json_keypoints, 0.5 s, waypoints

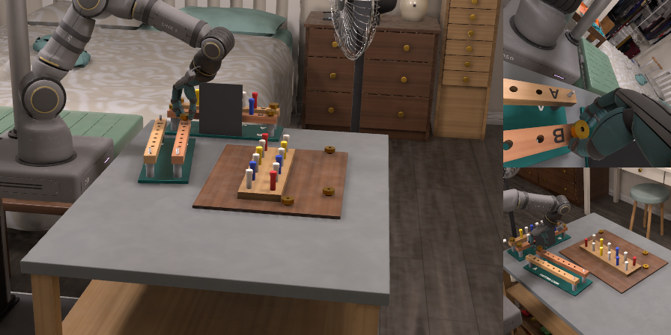R 395 71 81, 1 0 -100, -79 61 -1, 28, tips 13 19 104, 18 60 106, 3 60 105. Base. Camera 834 -1861 662, -13 93 -34, 99 15 2
{"arm": {"points": [394.0, 70.6, 201.2, 413.9, 56.0, 81.3, 375.8, 85.3, 81.0], "thumb": [12.8, 19.2, 104.2], "index": [18.1, 59.9, 105.7], "middle": [2.9, 59.8, 105.4]}, "base": [0.0, 0.0, 0.000]}

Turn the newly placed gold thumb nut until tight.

{"arm": {"points": [392.9, 69.4, 201.2, 396.7, 58.1, 81.1, 389.5, 83.2, 81.4], "thumb": [13.3, 25.9, 103.5], "index": [17.3, 52.3, 104.5], "middle": [3.7, 55.4, 104.6]}, "base": [0.0, -0.1, 0.000]}
